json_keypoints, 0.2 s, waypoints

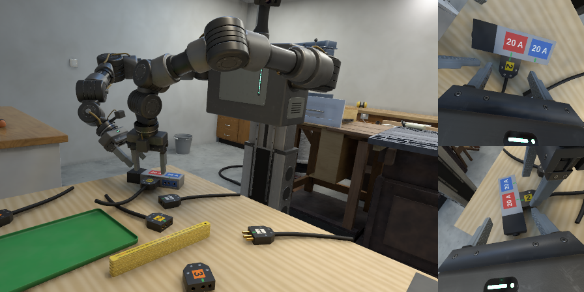R 466 -157 76, -40 65 -65, 85 52 0, 84. L 476 -65 72, -19 -12 -97, -53 85 0, 76. Base. Camera 988 658 368, -73 -64 -24, -67 74 8
{"right": {"points": [514.6, -234.7, 153.5, 422.2, -184.1, 76.0, 510.7, -129.6, 75.7]}, "left": {"points": [499.2, -51.1, 188.7, 451.1, -24.4, 71.7, 501.5, -106.1, 71.8]}, "base": [0.0, 0.0, 0.000]}

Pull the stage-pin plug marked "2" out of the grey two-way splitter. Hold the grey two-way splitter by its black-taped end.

{"right": {"points": [508.3, -226.3, 109.2, 415.7, -177.2, 30.9, 503.7, -121.7, 30.8]}, "left": {"points": [497.6, -55.6, 146.7, 449.7, -28.4, 29.8, 499.6, -110.4, 29.7]}}
